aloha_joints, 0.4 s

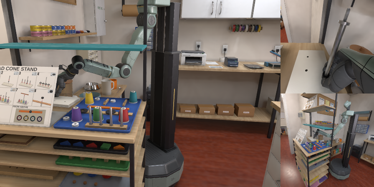R joints -1 27 85 -33 -85 84, 752 -89 903, 38 7 -92, 17 -98 0, 17, tips 19 38 148, 31 74 150, 8 74 149, -13 51 68. Torso joints 647. Base. Camera 1096 1293 1327, -57 -76 -31, -80 60 0
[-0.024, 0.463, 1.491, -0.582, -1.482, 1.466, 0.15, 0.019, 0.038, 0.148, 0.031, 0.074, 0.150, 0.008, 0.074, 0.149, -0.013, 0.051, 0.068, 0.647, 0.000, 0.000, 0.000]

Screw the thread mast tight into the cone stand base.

[-0.102, 0.671, 1.137, -0.744, -1.749, 2.012, 0.03, 0.019, 0.040, 0.148, 0.031, 0.073, 0.150, 0.008, 0.073, 0.149, -0.013, 0.051, 0.067, 0.647, 0.000, 0.000, 0.000]
